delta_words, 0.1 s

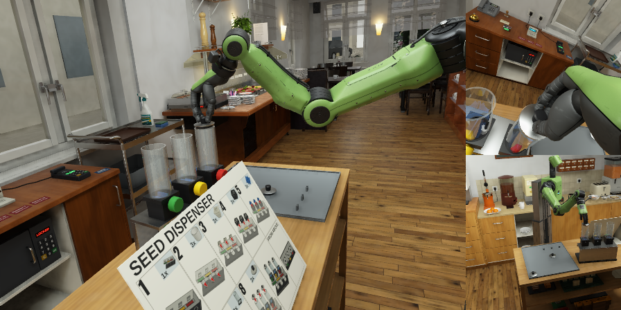R -98 178 927, -10 99 -9, -75 -1 66, 12, tips 15 29 124, 24 57 126, 6 55 125, -10 43 55. Base. Camera 519, -2 30 95, 100 8 0

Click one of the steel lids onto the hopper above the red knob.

R right 1 down 5 away 1 tipaway 0 close 12t502519494i497487495m500494497r500500500
